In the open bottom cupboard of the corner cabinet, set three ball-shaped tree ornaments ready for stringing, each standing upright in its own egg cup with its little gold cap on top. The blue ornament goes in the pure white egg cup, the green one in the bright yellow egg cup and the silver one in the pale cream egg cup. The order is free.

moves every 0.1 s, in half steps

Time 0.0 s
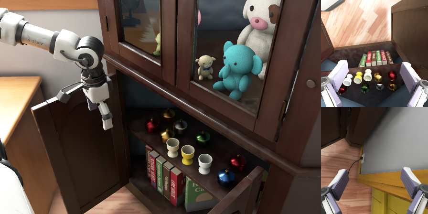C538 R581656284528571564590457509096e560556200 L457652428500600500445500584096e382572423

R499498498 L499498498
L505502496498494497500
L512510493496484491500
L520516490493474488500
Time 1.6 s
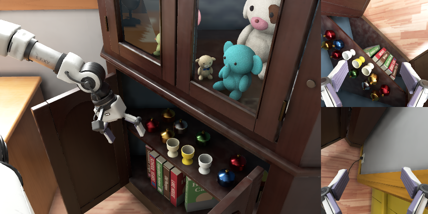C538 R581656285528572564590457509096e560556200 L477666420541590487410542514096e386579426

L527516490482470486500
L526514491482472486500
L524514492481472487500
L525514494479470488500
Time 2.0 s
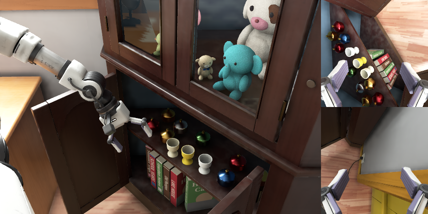C538 R581656285528572564590457509096e560556200 L483670419552584484414550488096e391578428

L527514493479470488500
L527514493480472490500
L525516494480472490500
L524514495480472490500
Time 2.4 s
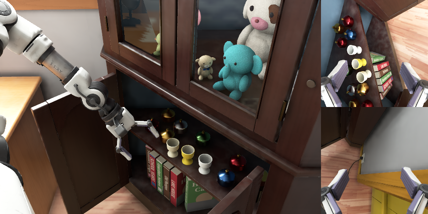C538 R581656285528572564590457509096e560556200 L489673418561577484424552462096e400574429

L520512493483476490500
L519510491485478493500
L520512493485474493500
L522516493484470492500
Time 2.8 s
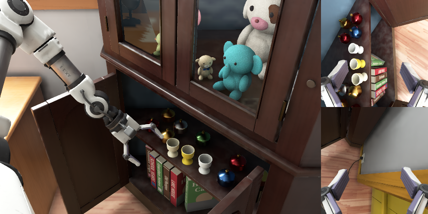C538 R581656285528572564590457509096e560556200 L493676417567573486434551445096e410573430

L524518495482470493500
L524516495481470494500
L525516494480470493500
L525516494480470493500
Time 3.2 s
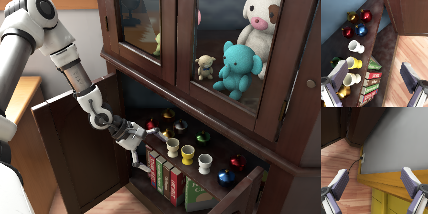C538 R581656285528572564590457509096e560556200 L499680416573568493451544425096e425573431

L524516495478470494500
L522518493476470495500
L524518492476472495500
L525518494478472494500
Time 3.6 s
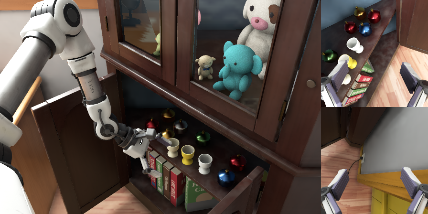C538 R581656285528572564590457509096e560556200 L505685415577564498473530408096e440575429

L526518496477474492500
L525518497475474493500
L525518497472474493500
L526518496474476492500
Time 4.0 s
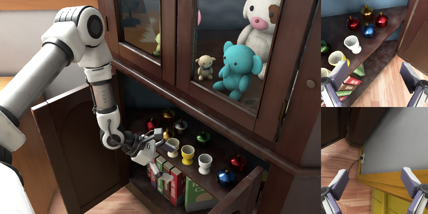C538 R581656285528572564590457509096e560556200 L511689414580560502493512401096e454579426

L524516495478480494500
L518514497481482494500
L510508500488488497500
hold
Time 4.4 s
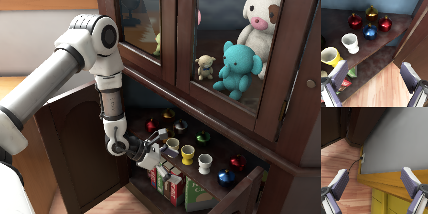C538 R581656285528572564590457509096e560556200 L515692414582558503504500400096e462583423

L499498498
L499498498
hold
R499500498
R499502498
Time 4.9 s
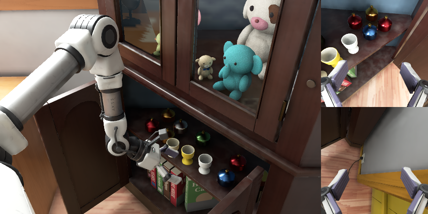C538 R581656285528571564590457509096e560556200 L515692414582558503504500400096e462583423

R498506497e500510500 Le496502501
R498510497e499516498 Le493502500
R499514498e500518500 L499496498e490502500
R499516498e501518502 Le488502501
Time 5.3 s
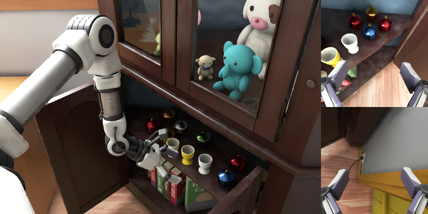C538 R581658284528571564590457509096e560559200 L515692413582558503504500400096e461583423

R499520498e501522502 Le486504501
R499524498e501526502 L498498501e484504502
R499526498e501530502 Le481504501
R499530498e501532502 Le480506500
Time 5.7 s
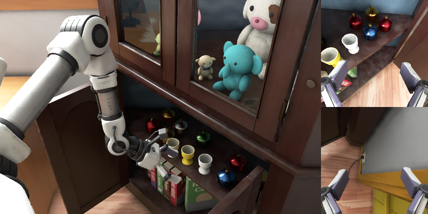C538 R581665284528571564590457509096e560564200 L515691414582558503504500400096e457583423

R498532497e501534502 Le479506498
R499534498e501536502 Le477506499
R497536500e501538504 Le473508497
R499540498e500542503 L499498498e470510497
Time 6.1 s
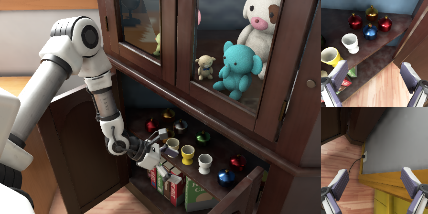C538 R581672284528571564590457509096e560572200 L515691414581558504504500400096e451585423

R499540498e501544502 Le469510495
R499542498e502544503 Le469512495
R499544498e502544503 Le469512495
R499544498e502544503 Le468514494
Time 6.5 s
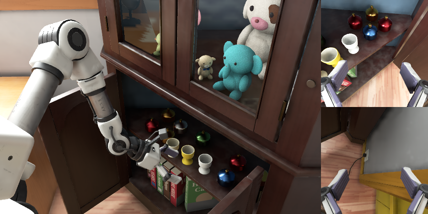C538 R581683284528571564590457509096e560582200 L515691414582558503504500400096e444587422

R499542498e502544503 Le468514494
R499544498e504544505 Le470514492
R499544498e504544505 Le471516491
R499544498e502542503 Le471516491
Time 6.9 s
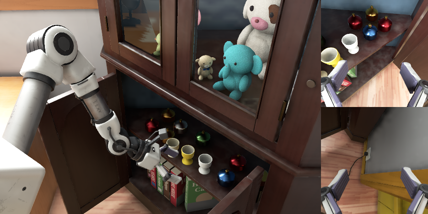C538 R581693284528571564590457509096e560592201 L515691414582558503504500400096e436590421

R497542500e502542503 Le470518490
R499540498e501542502 Le470518490
R499538498e500542500 Le472518488
R499538498e500542500 Le473520487
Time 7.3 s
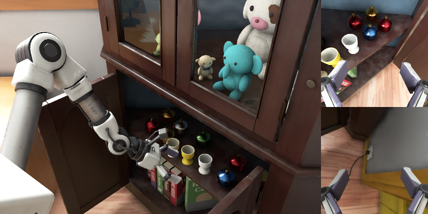C538 R581702284528571564590457509096e560601201 L515691414581558503504500400096e429593418

R499536498e499540498 Le473520487
R499532498e496538498 Le475520486
R499530498e496536498 Le478520487
R499528498e500532500 L500500500e482518489
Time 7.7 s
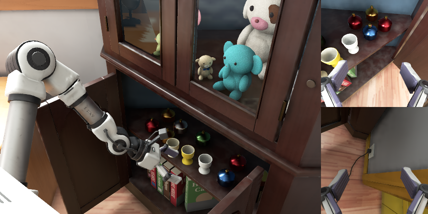C538 R581710284528572564590457509096e560609200 L515691414582558503504500400096e423597415

R499524498e501528502 Le489516491
R499520498e501522502 L497500500e490512493
R499518498e501520502 L497500500e491512494
R499516498e501518502 Le494510495
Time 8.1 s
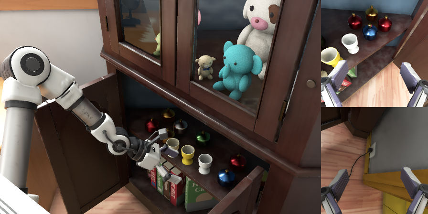C538 R581714284528571564590457509096e560614200 L515691414582558503504500400096e420600413

R499512498e501514502
R499506498e501508502
R499502498e501504502
hold
hold
